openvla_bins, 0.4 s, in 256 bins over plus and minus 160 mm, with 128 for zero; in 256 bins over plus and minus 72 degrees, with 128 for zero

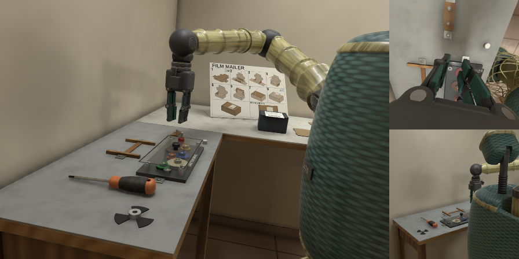R -57 -44 939, -9 97 24, 93 17 -32, 27. Base. Camera 293, 9 -96 -25

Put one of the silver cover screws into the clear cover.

124 119 178 132 87 117 62 128 128 128
